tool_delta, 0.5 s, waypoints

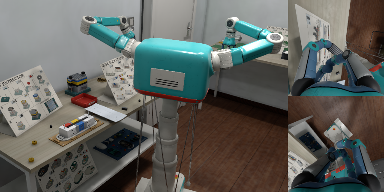R 567 553 1899, 0 100 0, -33 0 -95, 0, tips 0 16 115, 11 0 119, 0 21 124, -10 0 121. L -44 588 2139, 47 88 10, 83 -47 29, 0, tips 0 -18 98, 22 0 124, 0 -19 87, -23 0 124. Base. Camera 912, 2 41 91, 100 -4 0

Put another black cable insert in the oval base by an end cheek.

R500500500500500500507t500484507i508500472m500498468r491500471 L500500500t500496491i490500496m500500504r510500497
